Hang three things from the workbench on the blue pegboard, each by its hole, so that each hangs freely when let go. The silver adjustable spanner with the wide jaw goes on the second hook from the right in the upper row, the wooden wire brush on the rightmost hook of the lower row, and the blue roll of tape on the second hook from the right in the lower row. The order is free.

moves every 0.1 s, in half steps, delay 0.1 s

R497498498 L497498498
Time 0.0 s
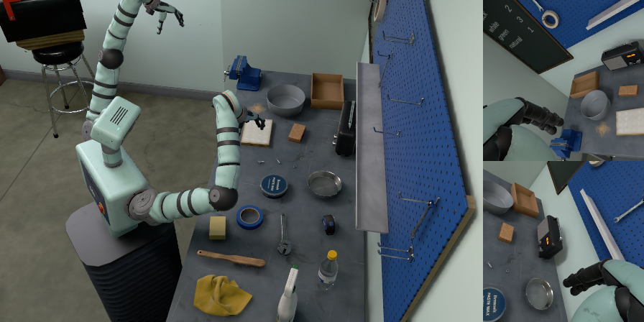C547 R503766536500600500582500557080t513490603i518589604m503590605e482765462 L429719631500600500418500443081t513510603i518411604m503411605e372737609

R498514496500498500500t500506501i500494501m500494500 L499502490502504497500
R499538495500496500500t500511501i500489501m500488500 L503510476505512491500
R499562490500494500500t500511501i500488501m500488500 L507518462507520488500
R500582488500492500500t500512500i500489500m500488500 L508524451510524483500
R501592487499492502500t500511500i500489500m500488500 L512526446510528480500
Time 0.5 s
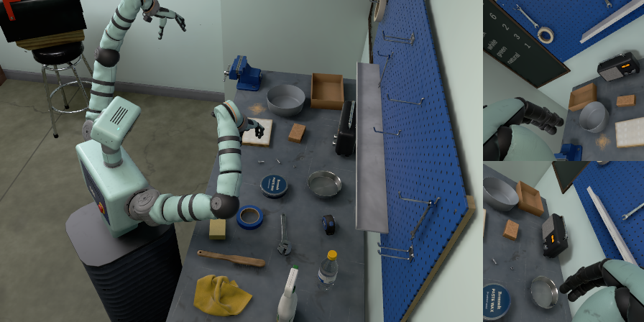C547 R503774535500600500581500559067t513499605i518579606m503580605e483770458 L431721626505600504413506450081t513510603i518411604m503411605e366739616

R501594487499492502500t500512500i500489500m500488500 L511526443510530480500
R503596488499490502500t500506500i500497500m500498500 L511526443510530480500
R501594487499490502500t501519498i500489499m500494499 L512526446511530478500
R500594488499492502500t500502500i500497500m500497500 L511528448512530479500
R498594487499490502500t501509499i500492499m500494499 L510526450511530481500
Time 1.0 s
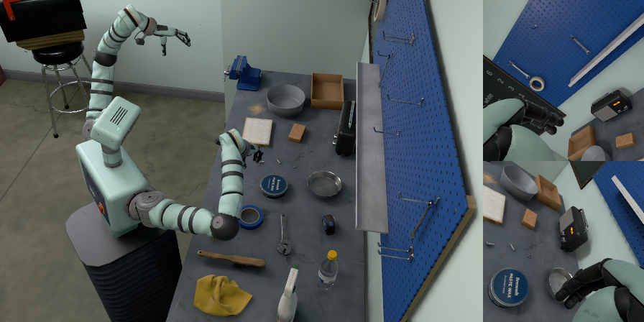C547 R505804531499600499575501566035t513518604i518564605m503567605e483781446 L436730610528595512407530480081t513510603i518411604m503411605e360748628

R498594485500490500500t500495500i500502500m500499500 L510526450510530480500
R498596485502490501500 L511526448510530480500
R498596485501490503500 L512526449511530481500
R497594482499490502500i500502500 L511526451511530481500
R494592480500490500500 L511528451511532481500
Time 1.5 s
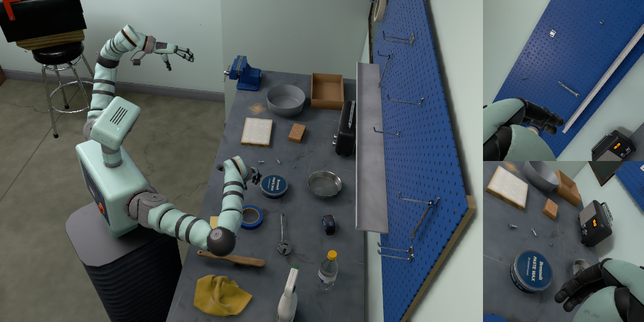C547 R504831527498600499568502573036t513515604i518564605m503564605e480790437 L440738597548587512412547509081t513510603i518411604m503410605e359756635

R487592478503488499500 L511528451512532479500
R478586475503488499500 L511526451512530479500
R471578471501490498500 L511526451511530481500
R470568472501492498500 L512528449510530480500
R476558478501494498500 L512528449510530480500
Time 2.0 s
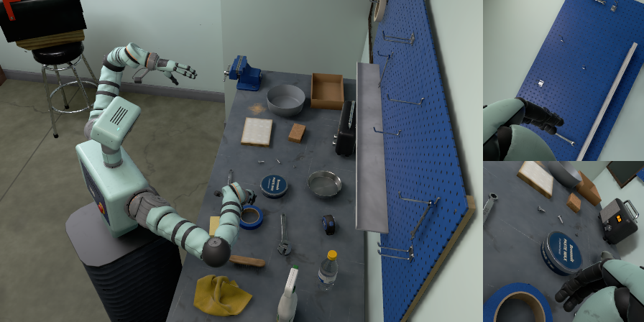C547 R500856521499600500560500580037t513515604i518565605m503564605e476794431 L445746583566575505430560539081t513510603i518411604m503410605e363764641

R484544488500496500500 L513528452511528481500
R491534495 L513528456510526483500
R497520498 L511524460509524485500
R498506499 L507518465508520486500
L505514473506516490500
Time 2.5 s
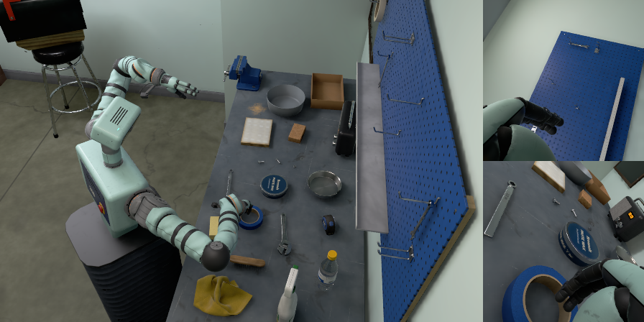C547 R497866518499600500558500581037t513515604i518565605m503564605e475798429 L449752571577564496450564558081t513510603i518411604m503410605e371773643

L502510478504512493500
L498506487502506497500
L498500496
hold
hold
hold
